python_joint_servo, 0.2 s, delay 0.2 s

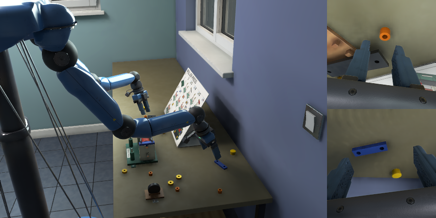R joints 6 25 69 2 -72 -6, 667 -273 76, 37 -1 -93, 1 100 -1, 94. L joints 22 31 54 20 -84 -88, 611 343 47, 16 -31 -94, 90 44 1, 36. Torso joints 726. Base. Camera -76 -1279 868, 41 81 -42, 89 -46 -3
right.servo_j([0.107, 0.440, 1.204, 0.028, -1.265, -0.106])
right.gripper.move(0.094)
left.servo_j([0.375, 0.544, 0.948, 0.352, -1.464, -1.528])
left.gripper.move(0.036)
torso.move(0.726)
base.move(0.000, 0.000, 0.000)

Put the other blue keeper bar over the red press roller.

right.servo_j([0.156, 0.645, 0.767, 0.071, -1.066, -0.217])
left.servo_j([0.376, 0.542, 0.951, 0.352, -1.466, -1.529])
